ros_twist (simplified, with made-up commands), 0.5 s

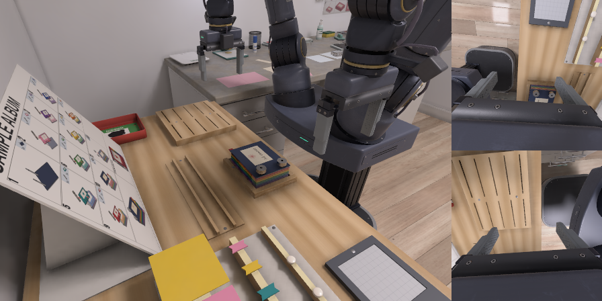R 374 -119 167, 0 0 -100, -100 -1 0, 110. L 351 322 166, 0 0 -100, 100 0 0, 110. Base. Camera 722 581 413, -37 -74 -56, -89 46 -2

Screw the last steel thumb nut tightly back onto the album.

finished: true
